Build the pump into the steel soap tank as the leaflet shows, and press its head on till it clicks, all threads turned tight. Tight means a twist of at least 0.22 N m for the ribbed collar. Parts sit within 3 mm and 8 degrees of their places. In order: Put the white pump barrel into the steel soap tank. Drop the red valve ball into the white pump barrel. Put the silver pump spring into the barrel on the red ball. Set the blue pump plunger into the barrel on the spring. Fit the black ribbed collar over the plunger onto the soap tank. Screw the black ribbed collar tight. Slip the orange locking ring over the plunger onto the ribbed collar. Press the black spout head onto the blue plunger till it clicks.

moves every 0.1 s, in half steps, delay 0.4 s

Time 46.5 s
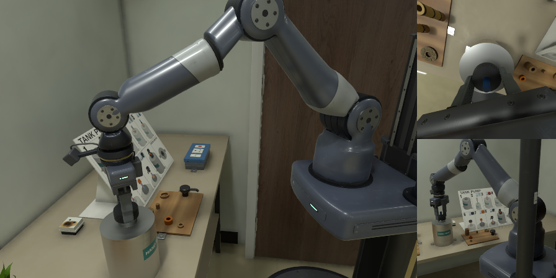C521 R450595377500600500452500588051e520496400

R503498502500426500500
R503498502500394500500
R503498502500384500500
R503498502500384500500
R502498501500386500500
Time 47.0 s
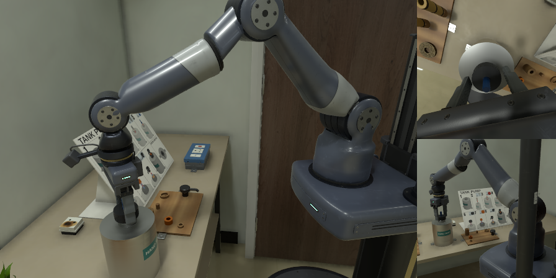C521 R450595377500600500440500580064e520496400

R502498501500384500500
R502500501500384500500
R503498502500382500500
R503498502501382498500
R502498501501384498500
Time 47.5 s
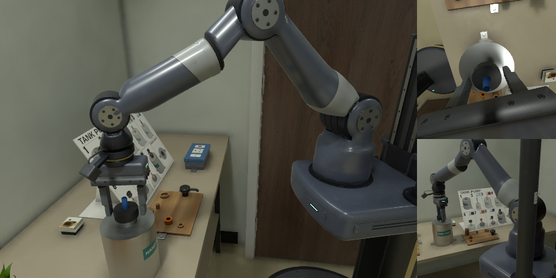C521 R450595377500600500400500496064e520496400

R502498501500384500500
R502498501498384499500
R502498501500382500500
R502500501500384500500
R502498501500384500500
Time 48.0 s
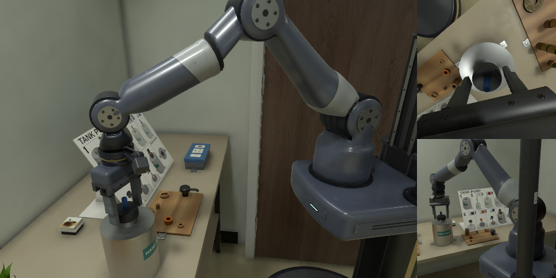C521 R450595377500600500468500405064e520496400

R502498501500386500500
R502498501500386500500
R503498502500386500500
R503498502500384500500
R502498501500384500500
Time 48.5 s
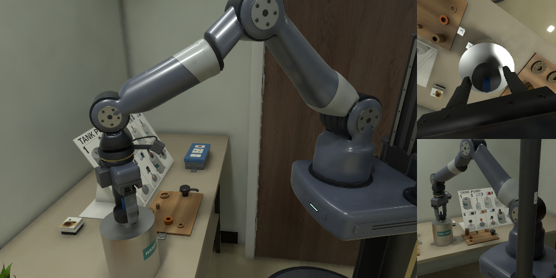C521 R450595377500600500571500429064e520496400

R502498501500384500500
R502498501500384500500
R502498501500384500500
R502498501500384500500
R502498501500382500500
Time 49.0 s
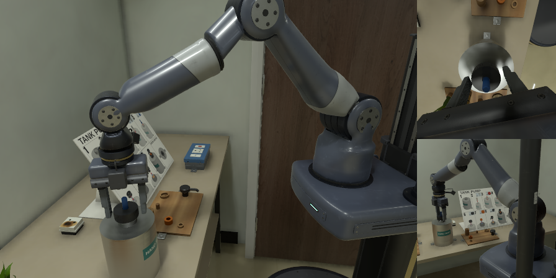C521 R450595377500600500595500530064e520496400

R502498501500410500500
R503498502500456500500
R503498502500488500500
hold
hold
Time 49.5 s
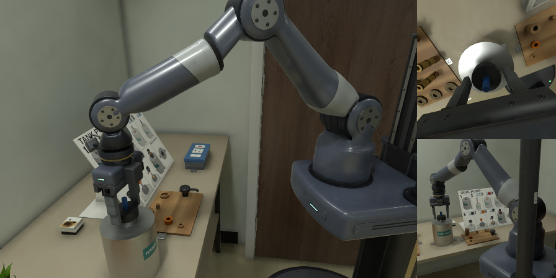C521 R450595377500600500520500598064e520496400

R502500501500500500478
hold
R502498501
hold
hold
hold
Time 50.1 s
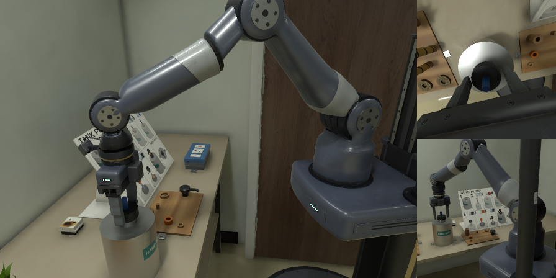C521 R450595377500600500509500600064e520496400

R502496501499528502500
R502498501499574502500
R500498503500606500500
R502498504499616502500
R502498504500616503500
R502498504500618500500
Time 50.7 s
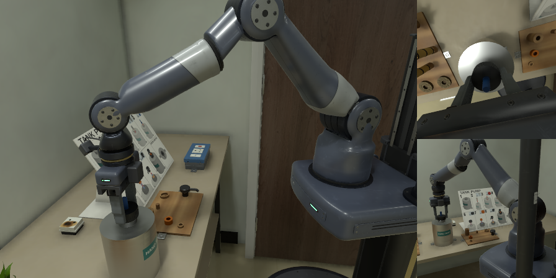C521 R450596377500600500516500599051e520496400

R502498504500618500500
R502498504502618501500
R504498505502618501500
R505498504502616501500
R505498504502616501500
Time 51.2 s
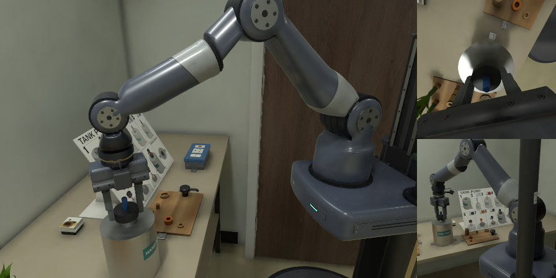C521 R450596376501600500593500536051e520497400

R505498504502616501500
R505498504502618501500
R505498504502618501500
R505498504502618501500
R506498502501616498500
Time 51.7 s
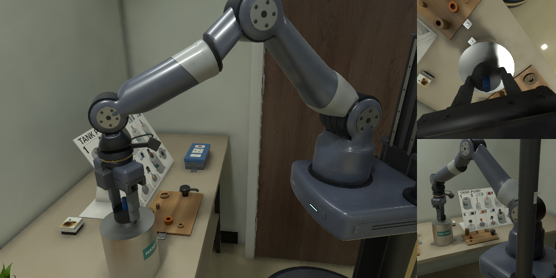C521 R450596376501600500581499442051e520497400

R506498502501616498500
R506498502501618498500
R506498502500616500500
R504498501500618500500
R504498501501616498500
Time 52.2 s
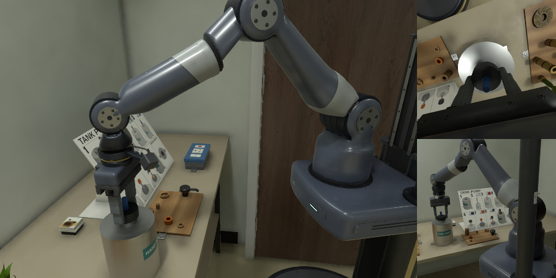C521 R450596377500600499474499403051e520496400

R504498501500616500500
R504498501500618500500
R504498501500616500500
R503498500500616500500
R503498500500618500500
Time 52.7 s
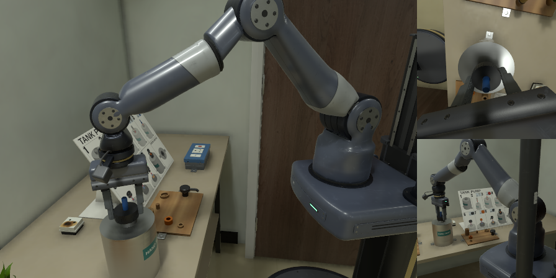C521 R450596377500600500405500469051e520496400

R503496500500592500500
R502496501500544500500
hold
hold
hold
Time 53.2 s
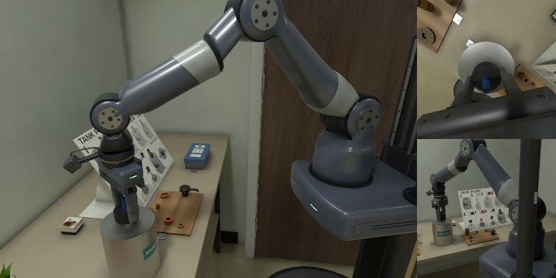C521 R450596377500600500437500578051e520497399

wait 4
R502494501500500500513
hold
hold
hold
R502500501500474500500
R502500501500428500500
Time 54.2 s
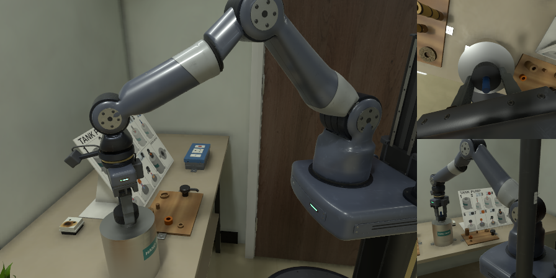C521 R450596377500600500453500588053e520497399

R503500502500394500500
R503498502498384499500
R500498503498382499500
R500498503500384500500
R502498501500384500500
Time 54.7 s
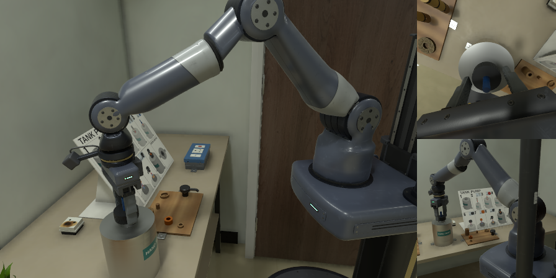C521 R450596377500600500433500574064e520497399

R503498500500384500500
R502498501500384500500
R503498502500382500500
R503498502500384500500
R502498501500384500500
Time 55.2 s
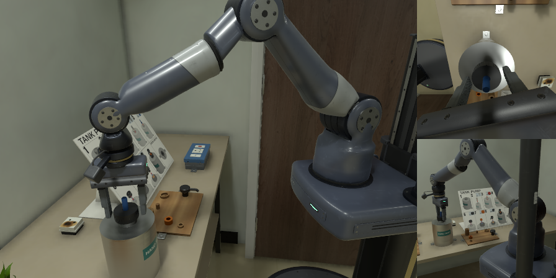C521 R450596377500600500403500474064e520497400

R502498501500384500500
R502498501500382500500
R502498501501384498500
R502498501501382498500
R502498501500384500500
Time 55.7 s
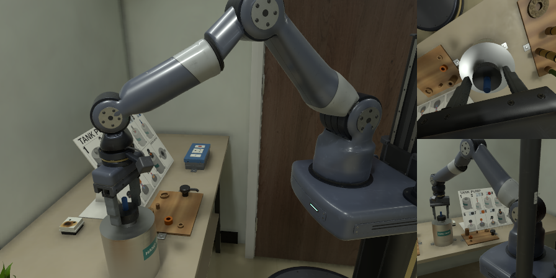C521 R450596377500600500479500402064e520496400

R503498502500384500500
R503498502500382500500
R502498501500382500500
R502498501500384500500
R502498501500384500500
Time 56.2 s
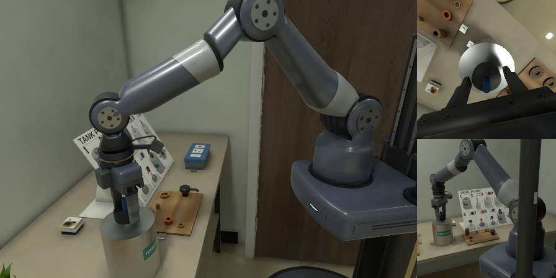C521 R450596377500600500577500436064e520496400

R502498501500384500500
R502498501500382500500
R503498502500384500500
R503498502500382500500
R500498503500408500500
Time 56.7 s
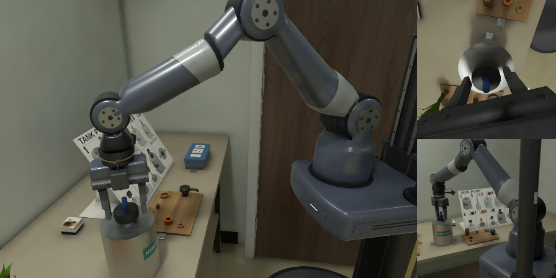C521 R450596377500600500592500540064e520496400

R502498501500456500500
hold
R502498501
R502498501500500500500
hold
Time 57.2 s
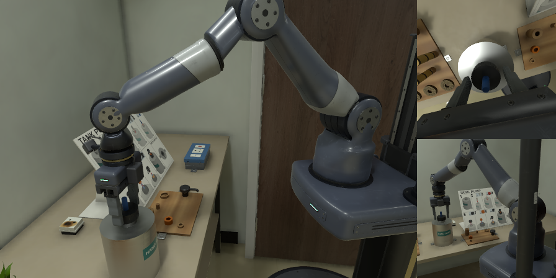C521 R450596377500600500513500599064e520496400

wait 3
R502500501
hold
R502500501
hold
hold
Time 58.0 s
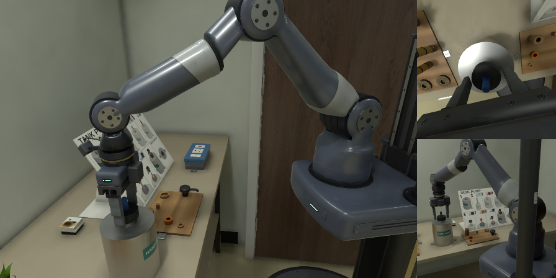C521 R450596377500600500508500600064e520496400

R503498502500500500478
hold
hold
hold
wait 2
R500498503500508500500
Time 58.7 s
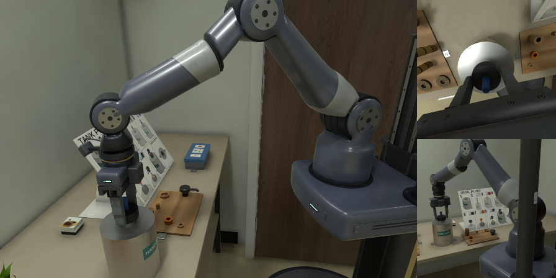C521 R450596377500600500508500600052e520496400

R500498503500548500500
R500498503500592500500
R500498503500614500500
R502498504500616500500
R502498504499618502500
R502498504502620501500
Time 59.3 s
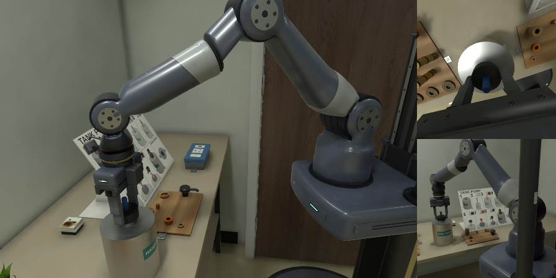C521 R450596377500600500532500595051e520497400

R502498504502620501500
R504498505500618500500
R504498505500618500500
R504498505502618501500
R504498505502618501500
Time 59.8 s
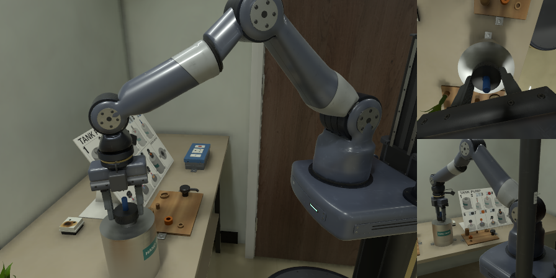C521 R450596376500600500599500515051e520497399

R505498504502618501500
R505498504502618501500
R506498505502616501500
R505498504502618501500
R506498502501618498500
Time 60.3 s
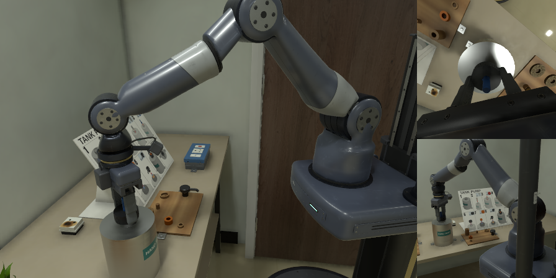C521 R450596376500600500567499426051e520497400

R506498502501620498500
R506498502501618498500
R506498502500616500500
R506498502500618500500
R504498501500618500500
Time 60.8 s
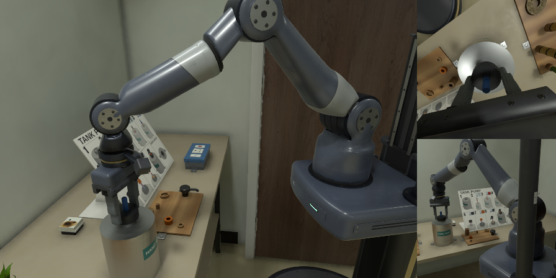C521 R450597377500600500454499411051e520497400

R504498501500618500500
R504498501500616500500
R503498500500616500500
R503498500500618500500
R503498500500610500500
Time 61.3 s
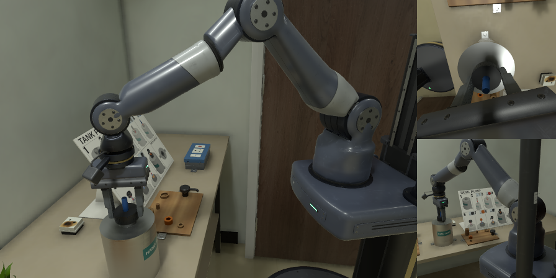C521 R450597377500600500400500501051e520497400

R502498501500568500500
R502498501500524500500
hold
hold
R502498501499500502513
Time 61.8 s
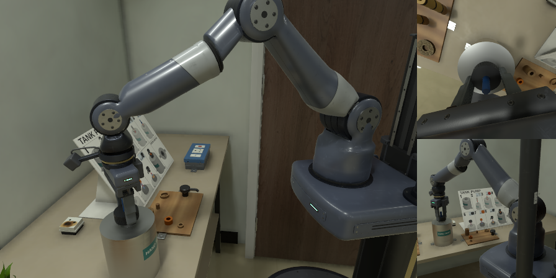C521 R450597377500600500449500586051e520497399

hold
R502498501500500500500
hold
R502498501500492500500
R502498501500452500500
R503498502500410500500
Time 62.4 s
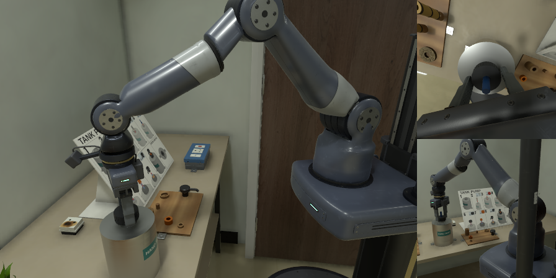C521 R450597377500600500453500588061e520497400

R503498502500392500500
R502498501500388500500
R502498501500388500500
R502498501500388500500
R502498501500388500500
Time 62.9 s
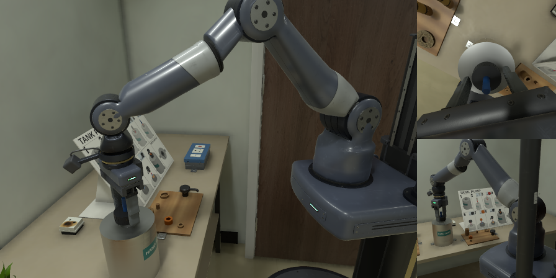C521 R450597377500600500433500574064e520497399

R502498501500386500500
R503498502501388498500
R503498502501394498500
R502498501498434499500
R502498501498476499500
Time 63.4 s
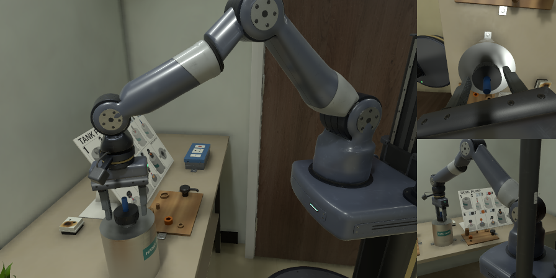C521 R450597377500600500403500478064e520497399

R500498503500496500500
hold
R502498501500502500478
R502498501500500500500
hold
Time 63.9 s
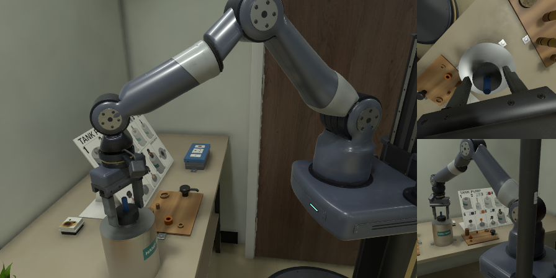C521 R450597377500600500451500413064e520497400

hold
R503498502
hold
R503498502500506500500
R503498502500540500500
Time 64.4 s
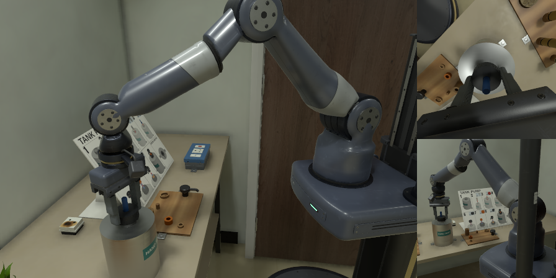C521 R450597377500600500451500413052e520497399

R503500502499574502500
R503500502499590502500
R503500502500592500500
R503500502500594500500
R503500502500594503500
R503500502502594501500
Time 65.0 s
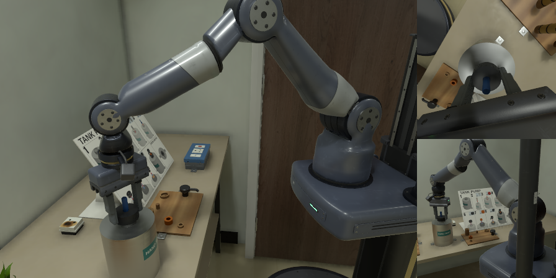C521 R450597377500600500428500430051e520497399

R503500502502592501500
R503500502502580501500
R503500502502568501500
R503500502502552501500
R503500502502538501500
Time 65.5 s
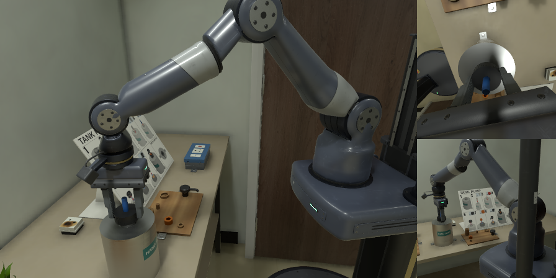C521 R450597377501600500400501510051e520497399

R503500502502520501500
hold
R503500502500508500500
hold
hold
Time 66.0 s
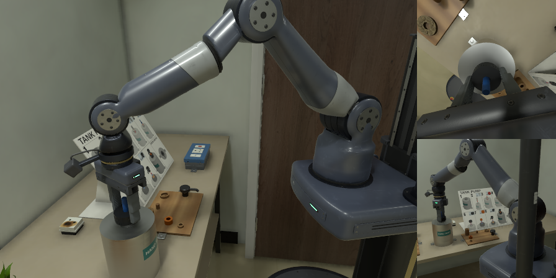C521 R450597377501600500420501560051e520497400

R503500502500506500512
hold
hold
hold
R502494501500498500500
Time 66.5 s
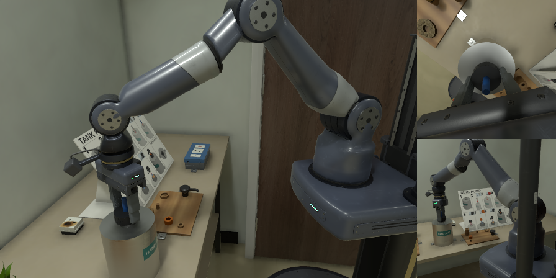C521 R450597377500600500422500562051e520497400

R502480501500486500500
R502464501500472500500
R502438501500448500500
R504420508500426500500
R514430538499410502500
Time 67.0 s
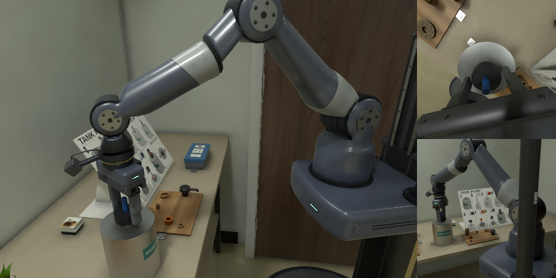C521 R450597377501600500422501563063e520497400

R527456571500400500500
R535484590500400500500
R539504598500398500500
R538528595501394498500
R533552585501392498500
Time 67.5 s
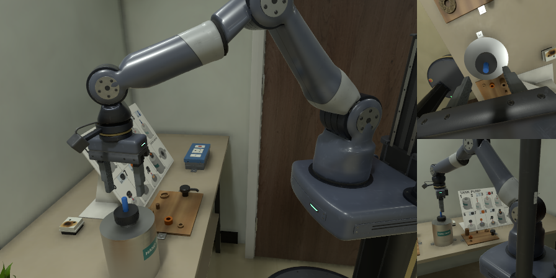C521 R451581380500600500401500513063e526490403

R526574568500394500500
R523588553500400500500
R520594543500408500500
R516594538500418500500
R512582527500440500500
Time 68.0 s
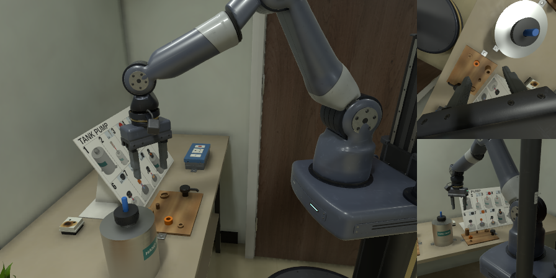C521 R460586404500600500434500425063e531483414

R508564516502462501500
R504546508502480501500
R503530502500492500500
R502514501
R502504501
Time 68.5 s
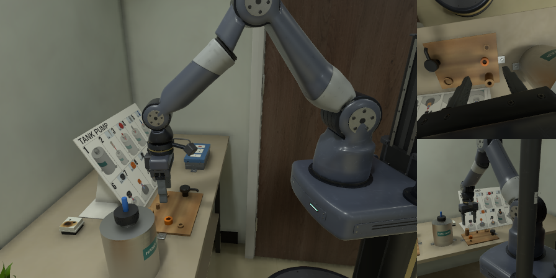C521 R464609415500600499502499400063e522491419

hold
hold
R502508501500500500479
R500522500
R500538500
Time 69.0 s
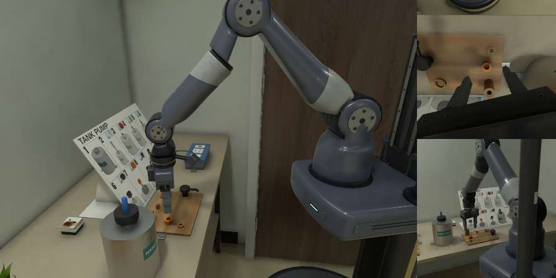C521 R465618417500600500516500401063e518495419

R500546500
R500542500
R500536500
R502526501
R502520501
R502510501
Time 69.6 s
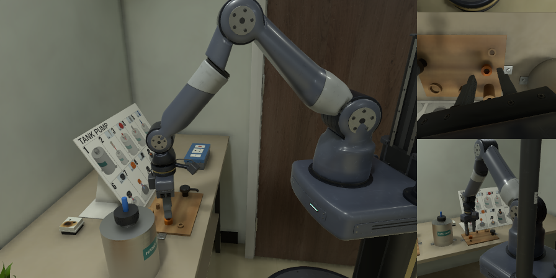C521 R464626417500600500516500401042e514499419

hold
hold
R502498501500500500478
hold
hold
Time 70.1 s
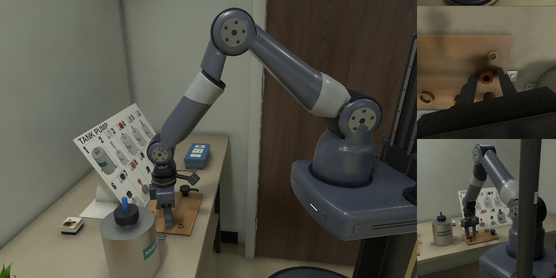C521 R464633417500600500516500401042e511504418

hold
hold
hold
R503496500
R502484501
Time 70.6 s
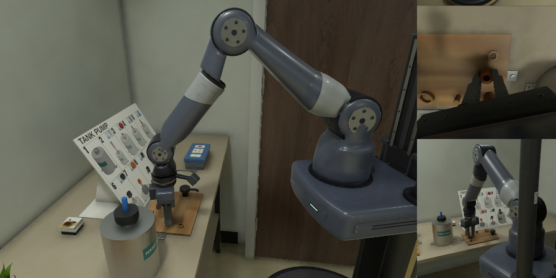C521 R464633417500600500516500401024e511504418

R500470500
R500446500
R501426498500502500500
R500410493500508500500
R497402488500514500500
R493402480500518500500
R491402473500524500500
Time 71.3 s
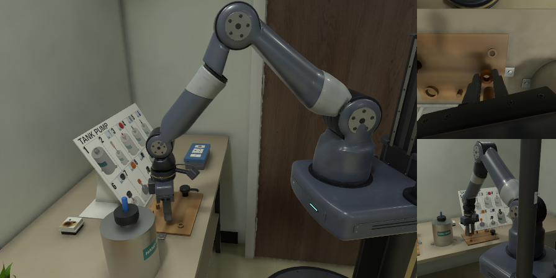C521 R464628417500600500516500401024e514500419

R492406471500526500500
R489406469500528500500
R486414459500528500500
R480426447500530500500
R475444428500532500500
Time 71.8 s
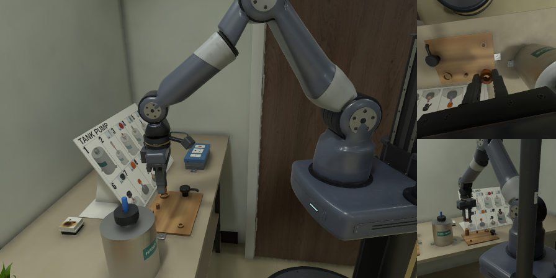C521 R463600412500600500502500400024e526487417

R472466415498530499500
R468484413498528499500
R471496420499524502500
R477504432499520502500
R483510449500514500500
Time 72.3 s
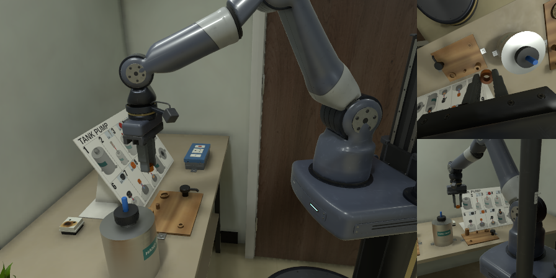C521 R458579399500600500474500404024e532482412

R492516471500508500500
R497518490
R502510501
hold
hold
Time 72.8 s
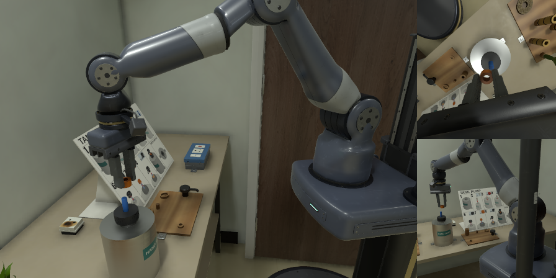C521 R451578378501600500454501411024e526490402

R502498501
R502500501
R502504501
R499510502
R499514502
R500516503
